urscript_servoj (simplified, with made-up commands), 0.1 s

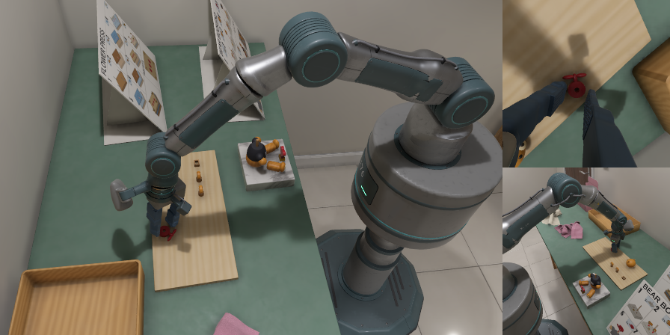R joints -10 61 72 10 36 54, 737 148 37, 16 13 -98, 77 60 21, 34. Torso joints 249. Base. Camera 585 723 970, -8 -63 -77, -100 6 5
servoj([-0.1712, 1.0733, 1.2634, 0.1758, 0.6246, 0.9493])
rq_move(159)
set_torso([0.249])
set_base([0.000, 0.000, 0.0000])

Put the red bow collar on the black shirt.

servoj([-0.1711, 1.0875, 1.2638, 0.1792, 0.6086, 0.9445])
